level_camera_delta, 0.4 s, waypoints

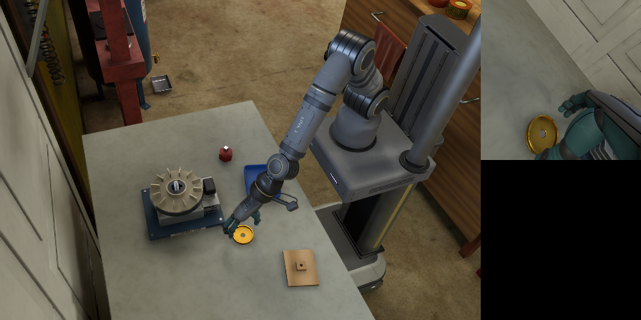R 51 973 599, 0 100 0, -88 0 -47, 68, tips 12 -2 105, 18 79 105, 3 80 105. Base. Camera 1011, 3 76 65, 100 -4 0

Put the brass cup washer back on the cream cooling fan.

R501519498500500500500t500501500i500499500m500499500 B500500500
